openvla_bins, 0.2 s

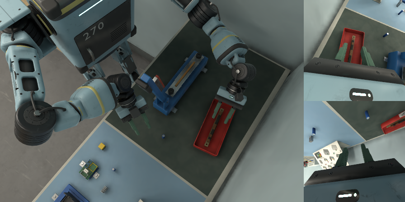R -36 108 918, 40 82 42, 85 -50 17, 40. L 285 70 971, -31 86 40, -88 -42 21, 42. Base. Camera 1055, -4 -38 -92

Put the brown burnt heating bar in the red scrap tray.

done
